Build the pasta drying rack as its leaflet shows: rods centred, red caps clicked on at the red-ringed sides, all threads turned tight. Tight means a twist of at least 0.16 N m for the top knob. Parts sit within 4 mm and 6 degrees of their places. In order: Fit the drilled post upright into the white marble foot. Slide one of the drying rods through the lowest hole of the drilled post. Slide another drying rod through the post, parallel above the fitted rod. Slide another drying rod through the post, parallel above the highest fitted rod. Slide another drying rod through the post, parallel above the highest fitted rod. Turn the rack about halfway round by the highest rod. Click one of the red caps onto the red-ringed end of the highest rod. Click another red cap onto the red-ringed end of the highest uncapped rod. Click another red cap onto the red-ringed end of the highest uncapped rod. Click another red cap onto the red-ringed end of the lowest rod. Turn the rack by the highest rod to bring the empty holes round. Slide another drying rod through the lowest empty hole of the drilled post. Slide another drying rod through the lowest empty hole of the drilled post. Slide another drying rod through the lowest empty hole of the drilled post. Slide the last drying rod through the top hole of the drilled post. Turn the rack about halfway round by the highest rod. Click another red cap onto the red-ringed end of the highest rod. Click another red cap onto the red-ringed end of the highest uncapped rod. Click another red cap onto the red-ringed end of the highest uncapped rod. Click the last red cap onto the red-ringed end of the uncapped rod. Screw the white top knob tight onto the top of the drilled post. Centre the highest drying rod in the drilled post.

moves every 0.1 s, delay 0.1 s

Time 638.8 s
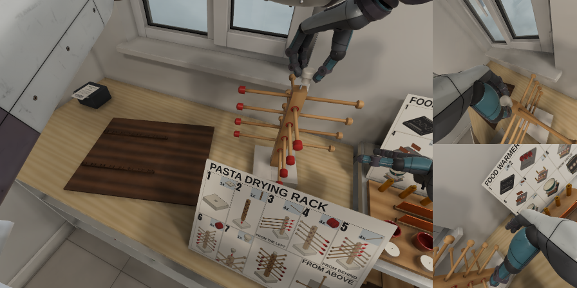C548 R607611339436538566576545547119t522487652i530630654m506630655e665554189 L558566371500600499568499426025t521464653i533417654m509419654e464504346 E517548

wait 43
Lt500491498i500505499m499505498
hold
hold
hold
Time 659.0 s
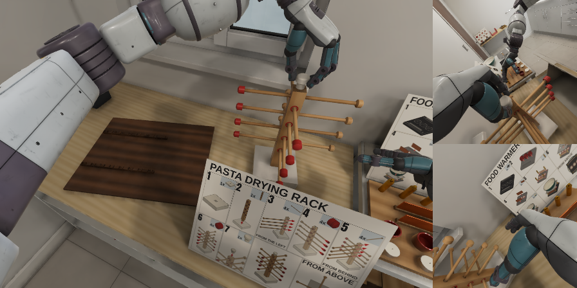C548 R607611339436538566576545547119t522487652i530630654m506630655e666554189 L556571374501600498416502554026t522465653i534417655m509419654e438551352 E517548

Lt500501500i500499500m500498500
Lt500502500i500499500m500498500
hold
hold
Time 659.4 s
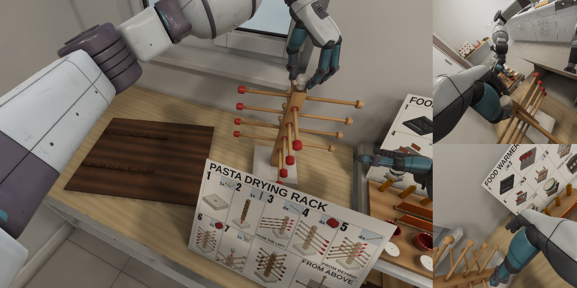C548 R607611339435538566575545547119t522487652i530630654m506630655e666554189 L556571374500600498427502568030t522466653i534415655m509417654e445550352 E517548

hold
hold
hold
Lt500501500
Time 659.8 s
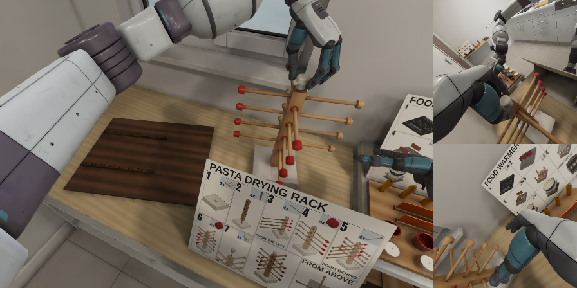C548 R607611339435538566575546547119t522487652i530630654m506630655e665554189 L556571374500600498427501568031t522468653i534415655m509416654e444550352 E517548

Lm500499501
hold
hold
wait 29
L499500500500480500500
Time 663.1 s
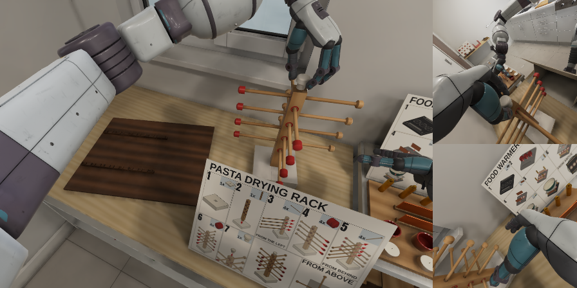C548 R607611339435538566575546547119t522487652i530630654m506630655e665554189 L556571374500600498427501568033t522469653i534415655m509415655e445550352 E517548

L499500500500460500500e455495498
L497500500500450499500e446488496
L497498498500453499500
L498498498500455498500
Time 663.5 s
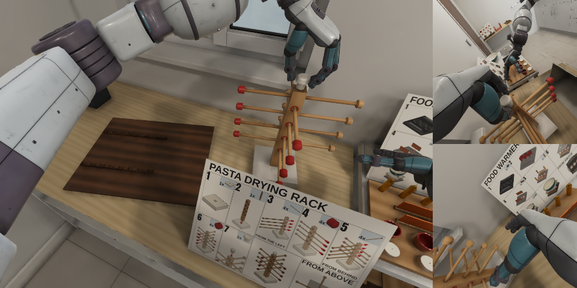C548 R607611339435538566575546547119t522487652i530630654m506630655e665554188 L556572374499600498405500532033t522469653i534415655m509415655e432548351 E517548

L500501498500457499500
L501501499500458499500e479477497
L501500499501459499500
L500499498501458499500e498476500
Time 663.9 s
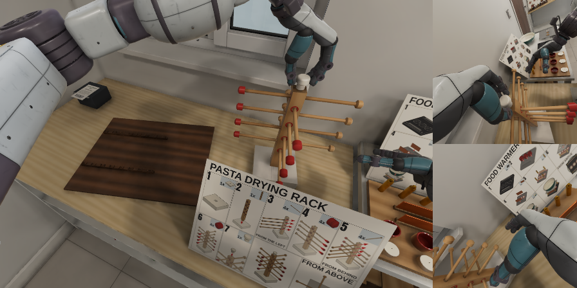C548 R607611339435538566575546547119t522487652i530630654m506630655e665554189 L555572374501600498404500472033t522469653i534415655m509415655e421542350 E517548

L500499497501456500500
R500500500 L500499498501455500500
L502500499501452500500e530483504
L502500499501448500500
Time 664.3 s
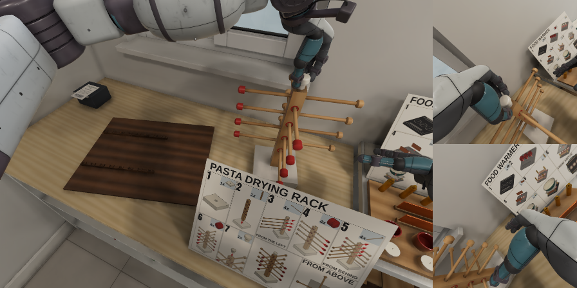C548 R607610339435538566575545547119t522487652i530630654m506630655e666554189 L555571373502600499436501423033t522469653i534415655m509415655e423534351 E517548

L502499499501443501500t500496500i500502500m500504500
L502502498500439502500t500495500m500506500e565490504
L503501499500440502500t500495500
L504500499501445502500t499500500i500502500m500501500e559472496
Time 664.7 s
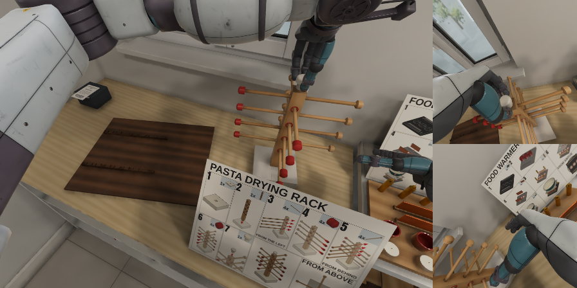C548 R607611339436538566575545547119t522487652i530630654m506630655e666555189 L556572373503600500507500400028t522466653i534416655m509418655e442530352 E517548

L503500499501454502500t501496499i500504499m500501499e549445489
L500497500501489502500t502492498i499506498m500502498e512443490
L498497500501530501500t503489497i499506498m500504498
L495500500500557501500e440492501
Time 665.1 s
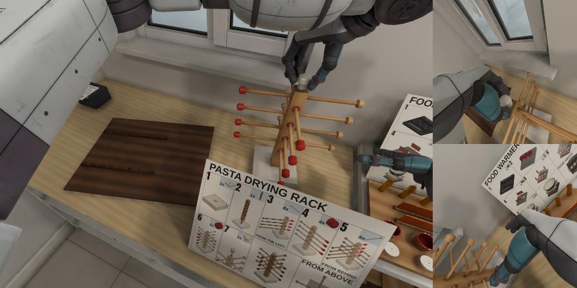C548 R607611340435538566575545547119t522487652i530630654m506630655e665554189 L557572373501600502558501419026t521465653i534417655m509420654e458515350 E517548

L494499501500563500500t501490498i499507499e433502500
L496499502500561499500e433509498
L499499501500557499500e440519498
L500499501500553499500e450516496
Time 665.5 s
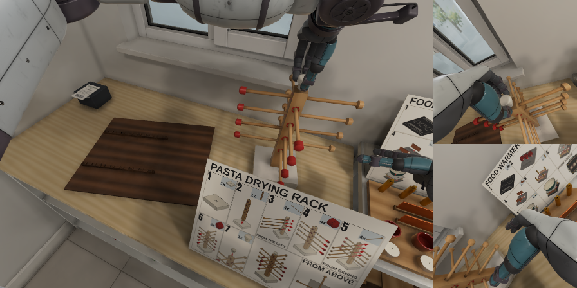C548 R608611339436538566575545547119t522487652i530630654m506630655e666554189 L556572373501600501483501401025t523464653i534417655m509421654e436514350 E517548

L500499501500548499500e461510495
L499498501500544498500
L499500502499542498500
L499500502499541499500
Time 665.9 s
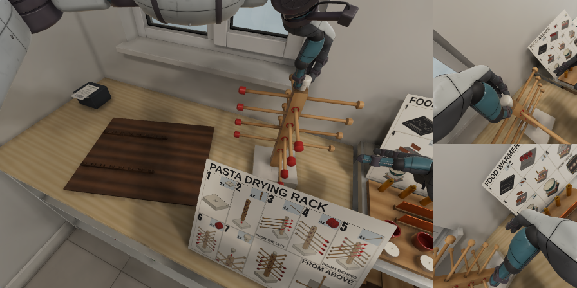C548 R607611339435538566575545547119t522487652i530630654m506630655e665554189 L555572373501600500425501433024t522464653i534417655m509421654e420518348 E517548

L500500503499540499500e497520502
L501499502499539499500e505527504
L502499501500540499500e519547508
L502499501500542499500e531563509
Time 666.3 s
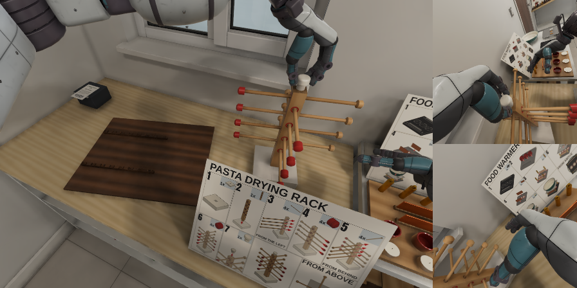C548 R607611339436538566575545547119t522487652i530630654m506630655e665554189 L555572374501600499402501482024t522464653i534417655m509421654e419527349 E517548

L501499502499544500500t500494499i500505499m500501500e545564507
L501499502499549500500t500499500i500501500
L502500500500548500500t500501500i500499500m500499500
L501500499500516501500
